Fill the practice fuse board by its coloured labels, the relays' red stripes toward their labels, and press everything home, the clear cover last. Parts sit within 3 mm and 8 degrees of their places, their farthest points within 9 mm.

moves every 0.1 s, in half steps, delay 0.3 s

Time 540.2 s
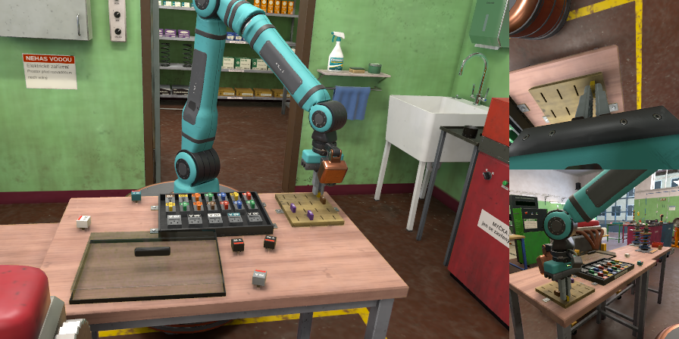C520 R557623541500600500598500520007

R432432484
R397444475
R376462468
R364482466
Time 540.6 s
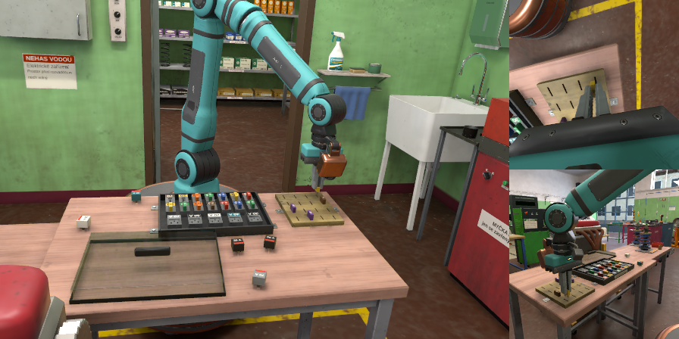C520 R553616540500600500598500520007

R359492463
R356496464
R357498462
R356498464
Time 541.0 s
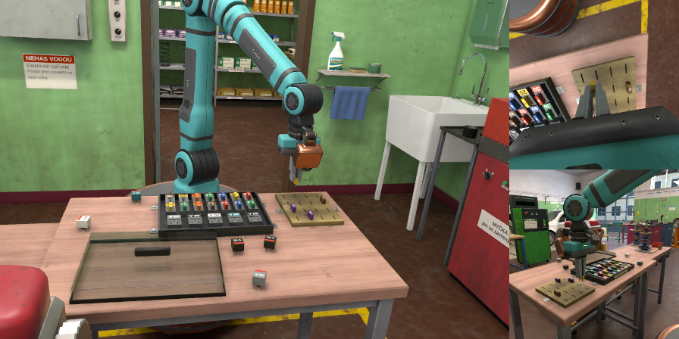C520 R533611535501600500598499520007

R356500464
R356498464
R356498464
R357498462
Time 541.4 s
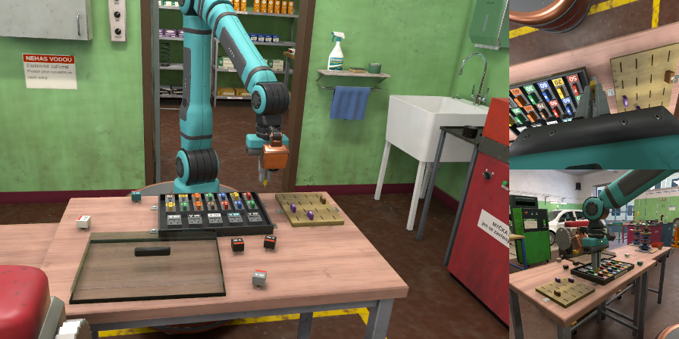C520 R511611529501600500598499520007

R357500462
R357502462
R358504465
R368510467
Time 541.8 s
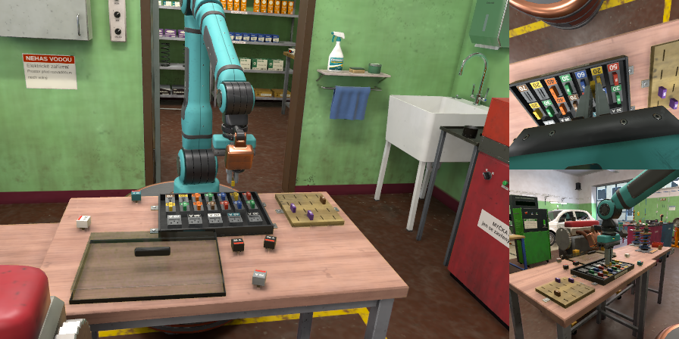C520 R488611523501600500598499520007

R386518470
R420528480
R453534488
R480526496
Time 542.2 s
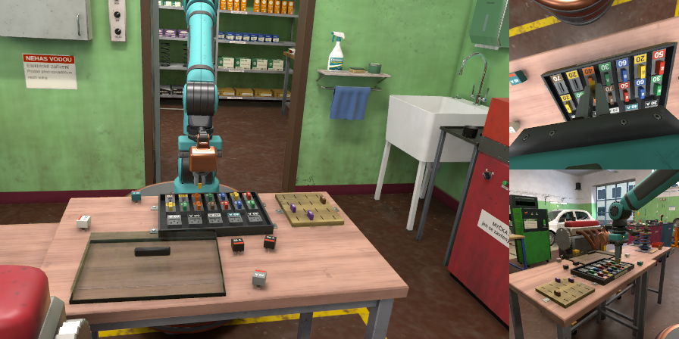C520 R467612517501600500598499520007

hold
hold
hold
hold
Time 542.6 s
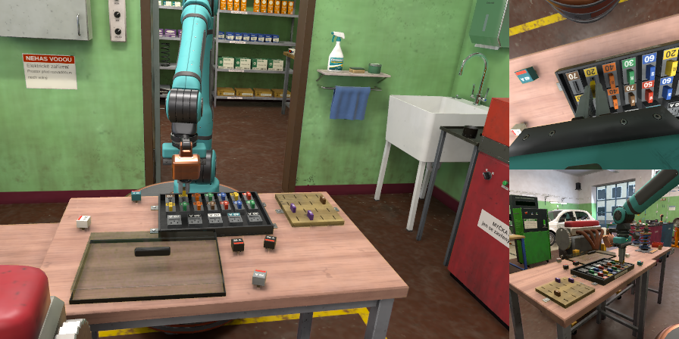C520 R462617516500600500598500520007

hold
hold
R502500502
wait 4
R500504502
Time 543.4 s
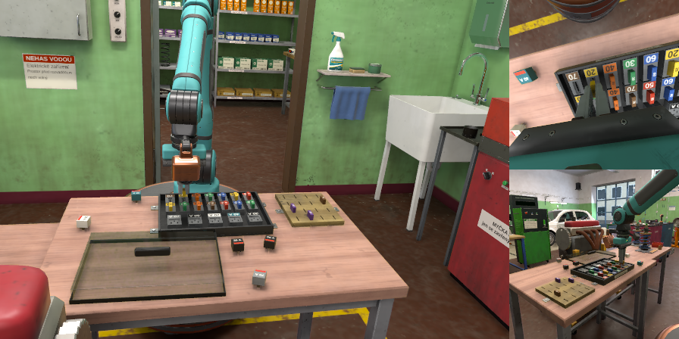C520 R462617516500600500598500520007

R500512502
R500518502502502500500
R500518502
R500516500
R500516498
